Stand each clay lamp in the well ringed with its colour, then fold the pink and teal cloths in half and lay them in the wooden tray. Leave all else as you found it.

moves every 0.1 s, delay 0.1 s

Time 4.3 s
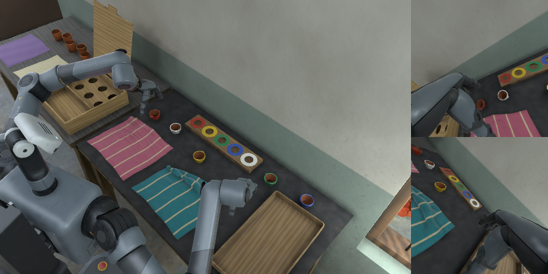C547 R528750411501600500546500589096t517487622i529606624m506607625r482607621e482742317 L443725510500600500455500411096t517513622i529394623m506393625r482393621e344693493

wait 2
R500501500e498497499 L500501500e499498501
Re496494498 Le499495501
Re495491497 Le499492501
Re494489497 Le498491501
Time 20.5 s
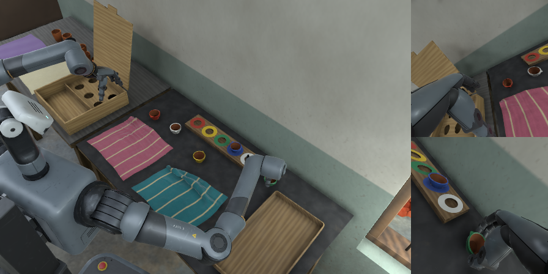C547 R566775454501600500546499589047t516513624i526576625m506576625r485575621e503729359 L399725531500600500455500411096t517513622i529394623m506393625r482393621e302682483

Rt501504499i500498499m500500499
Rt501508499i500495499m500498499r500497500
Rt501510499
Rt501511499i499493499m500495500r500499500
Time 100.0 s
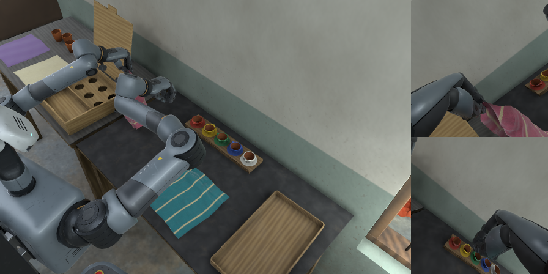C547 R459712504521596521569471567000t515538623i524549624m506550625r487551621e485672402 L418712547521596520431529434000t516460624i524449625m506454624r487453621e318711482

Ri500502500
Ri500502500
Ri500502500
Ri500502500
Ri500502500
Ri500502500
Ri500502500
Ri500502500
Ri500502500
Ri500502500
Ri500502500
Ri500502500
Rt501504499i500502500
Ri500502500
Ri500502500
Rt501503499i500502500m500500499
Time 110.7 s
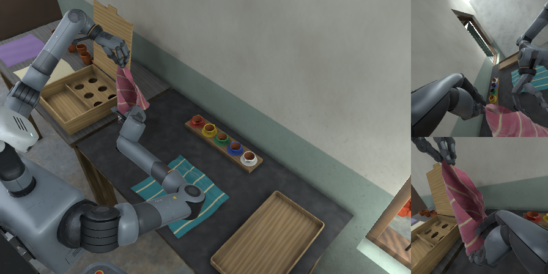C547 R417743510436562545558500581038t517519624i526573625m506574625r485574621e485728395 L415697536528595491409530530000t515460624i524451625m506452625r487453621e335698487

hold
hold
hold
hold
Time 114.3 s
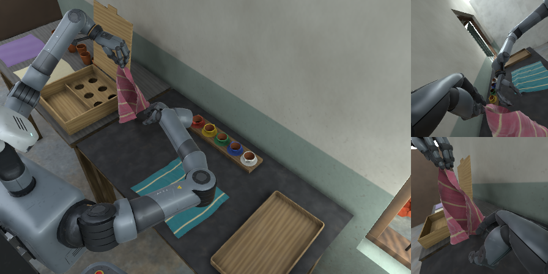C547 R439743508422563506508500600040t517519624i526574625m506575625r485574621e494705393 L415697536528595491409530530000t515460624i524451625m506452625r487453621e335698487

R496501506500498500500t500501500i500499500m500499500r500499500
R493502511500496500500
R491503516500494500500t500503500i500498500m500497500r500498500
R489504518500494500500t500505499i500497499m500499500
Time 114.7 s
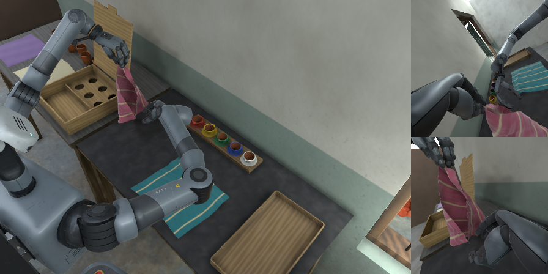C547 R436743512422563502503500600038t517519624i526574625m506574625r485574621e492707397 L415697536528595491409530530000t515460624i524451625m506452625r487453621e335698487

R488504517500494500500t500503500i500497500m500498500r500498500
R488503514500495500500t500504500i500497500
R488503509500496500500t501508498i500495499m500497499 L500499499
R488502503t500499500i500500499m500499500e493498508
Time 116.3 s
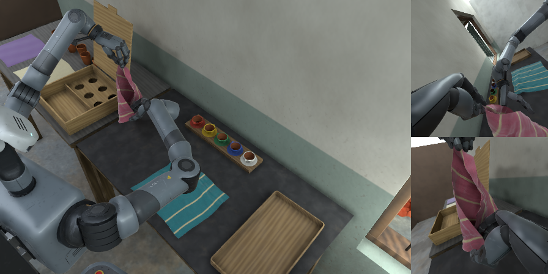C547 R421746517422563494493500600032t517523623i526571624m506571624r485571621e482710408 L415697536528595491409530530000t515460624i524451625m506452625r487453621e335698487

hold
hold
hold
hold
hold
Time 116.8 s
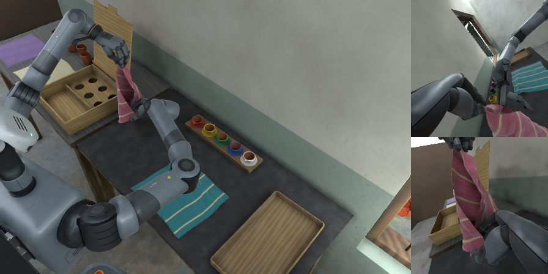C547 R421746517422563494493500600032t517523623i526571624m506571624r485571621e482710408 L415697536528595491409530530000t515460624i524451625m506452625r487453621e335698487

hold
hold
hold
R500498498t500501500i500499500m500498500r500499500
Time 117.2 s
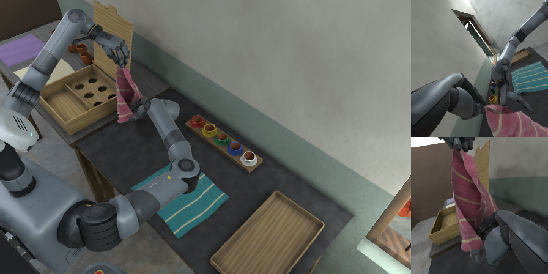C547 R421746517422563494493500600032t517523623i526571624m506571624r485571621e482710408 L415697536528595491409530530000t515460624i524451625m506452625r487453621e335698487

R501497497t500504500i500496500m500495500r500495500
R501496497
R500496497t500504500i500496500m500495500r500495500
R500496496t500504500i500496500m500495500r500495500
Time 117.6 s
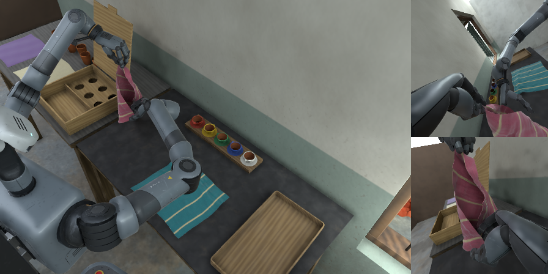C547 R422745515422563494493500600024t517526623i525567625m506567625r486567621e483709407 L415697536528595491409530530000t515460624i524451625m506452625r487453621e335698487

R501496497i500496500m500495500r500495500
R501497498t500503500i500496500m500495500r500495500
Rt500503500i500495500m500495500r500495500
Rt500504500i500495500m500495500r500495500
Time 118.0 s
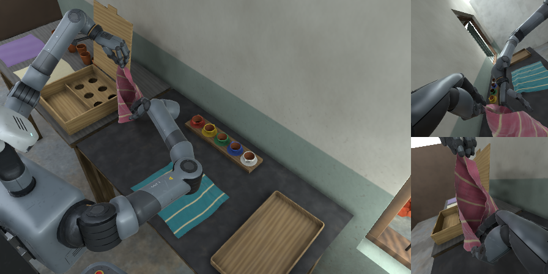C547 R422744514423563494493500600015t517530623i525563625m506560625r486561621e484708406 L415697536528595491409530530000t515460624i524451625m506452625r487453621e335698487

Rt500504500i500495500m500495500r500495500
Rt500504500i500495500m500495500r500495500
Rt500504500i500495500m500495500r500495500
Rt500504500i500495500m500495500r500495500
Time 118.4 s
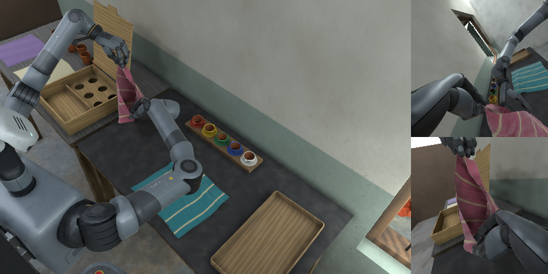C547 R422744514423563494493500600005t517534623i524557625m506554625r487555621e484708406 L415697536528595491409530530000t515460624i524451625m506452625r487453621e335698487

Rt500504500i499495500m500495500r500495500
Rt500504500i499494500m500495500r500495500
Rt500505500i499494499
Rt500506499
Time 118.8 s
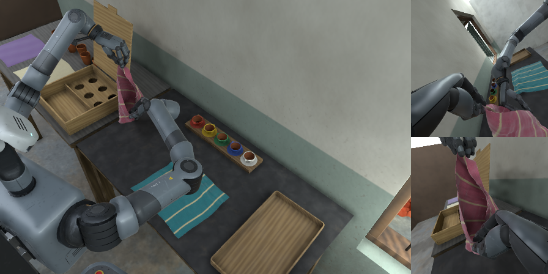C547 R422744514422563494493500600000t517537624i524552625m506549626r487549621e484708406 L415697536528595491409530530000t515460624i524451625m506452625r487453621e335698487

Rt500503499i500497499
Rt501511496i499493497m500496497
Rt502519493i499488495m500493496
Rt502523491i499486494m500492496
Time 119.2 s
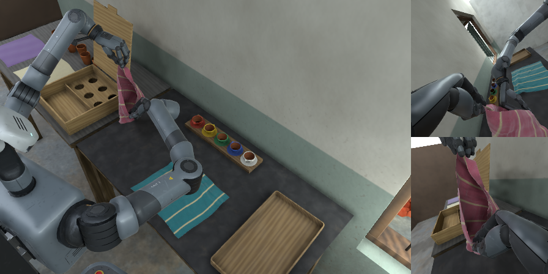C547 R422744514422563494493500600000t517538624i524551625m506548625r487548621e484708406 L415697536528595491409530530000t515460624i524451625m506452625r487453621e335698487

hold
hold
hold
hold
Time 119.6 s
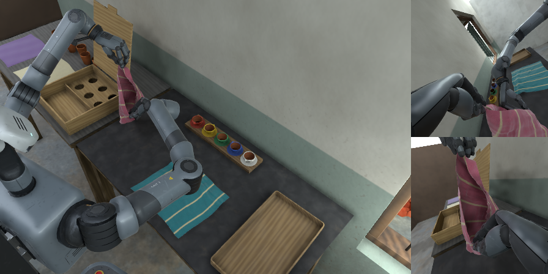C547 R422744514422563494493500600000t517540624i524550625m506547625r487548621e484708406 L415697536528595491409530530000t515460624i524451625m506452625r487453621e335698487

hold
hold
hold
Rm500494496
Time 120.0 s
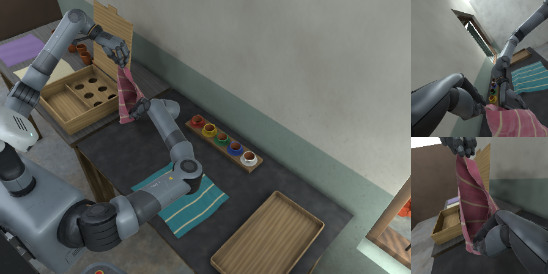C547 R422744514422563494493500600000t517540624i524550625m506547625r487548621e484708406 L415697536528595491409530530000t515460624i524451625m506452625r487453621e335698487

hold
hold
hold
hold
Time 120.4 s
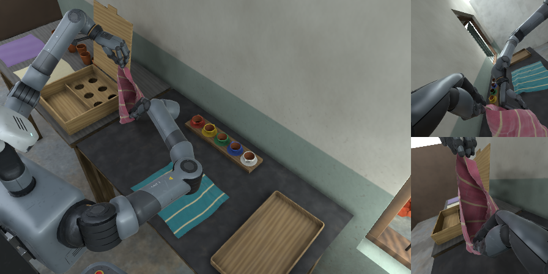C547 R422744514422563494493500600000t517540624i524550625m506547624r487548621e484708406 L415697536528595491409530530000t515460624i524451625m506452625r487453621e335698487

hold
hold
hold
hold
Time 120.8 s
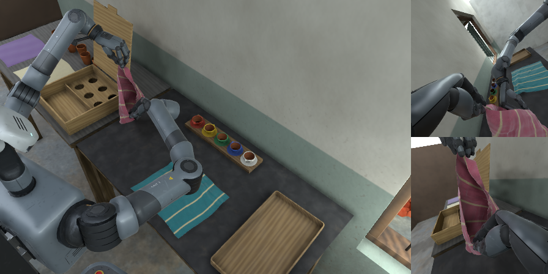C547 R422744514422563494493500600000t517540624i524550625m506547624r487548621e484708406 L415697536528595491409530530000t515460624i524451625m506452625r487453621e335698487

hold
hold
hold
hold
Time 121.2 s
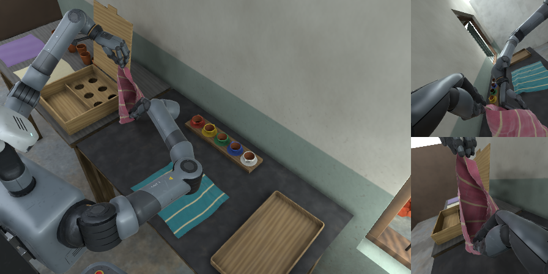C547 R422744514422563494493500600000t517540624i524550625m506547624r487548621e484708406 L415697536528595491409530530000t515460624i524451625m506452625r487453621e335698487

hold
hold
hold
hold
hold
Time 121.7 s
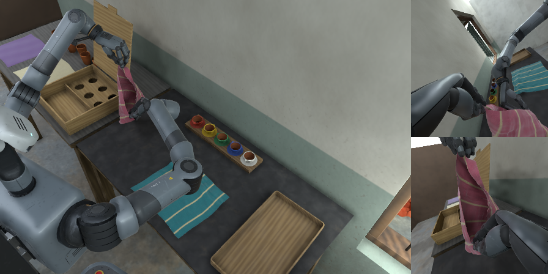C547 R422744514422563494493500600000t517540623i524550625m506547624r487548621e484708406 L415697536528595491409530530000t515460624i524451625m506452625r487453621e335698487

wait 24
R501498499501501499500 L500500500500499500500
R503497499501502498500 L500501501500498500500
R506494498501504496500 L500502501500495500500
R508492497502506494500 L500502502500493500500
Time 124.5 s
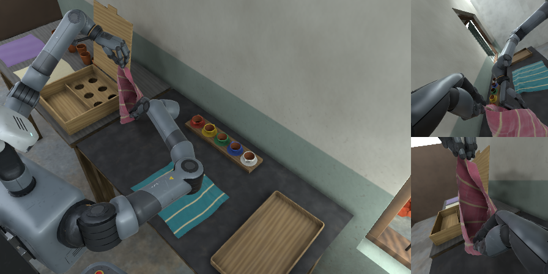C547 R423743514424565496495500600000t517540623i524550625m506547624r487548621e485707405 L415697536529595491409530528000t515460624i524451625m506452625r487453621e335698487

R510490496503508493500e512473490 L500503503500491500500
R512488495503509491500 L500504503500489500500
R514486495503510489500 L500505504500488500500
R514485495502511489500 L500506504500487500500
